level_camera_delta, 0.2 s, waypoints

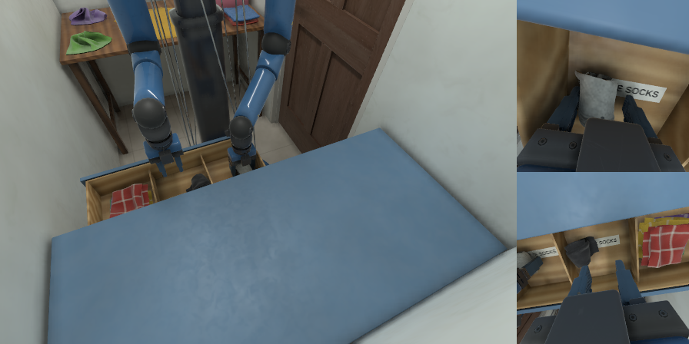R -258 638 493, 0 100 0, -91 0 -41, 40. L -43 791 614, 0 100 1, -91 0 -41, 68. Base. Camera 1444, 2 79 61, 100 -2 0

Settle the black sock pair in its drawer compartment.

R500500500499500499500 L495500498499500500508 B500500500
